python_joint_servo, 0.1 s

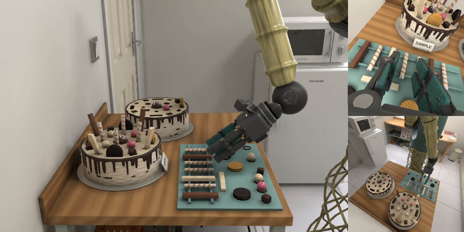R joints 125 -4 35 126 53 70 -22, 653 -7 88, 75 -24 -62, -32 -95 -1, 35. Torso joints 703. Base. Camera 1002 798 512, -26 -90 -35, -96 28 -2
arm.servo_j([2.176, -0.067, 0.608, 2.206, 0.925, 1.213, -0.380])
arm.gripper.move(0.035)
torso.move(0.703)
base.move(0.000, 0.000, 0.000)

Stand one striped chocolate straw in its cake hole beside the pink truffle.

arm.servo_j([2.166, -0.068, 0.601, 2.200, 0.916, 1.212, -0.376])
arm.gripper.move(0.018)
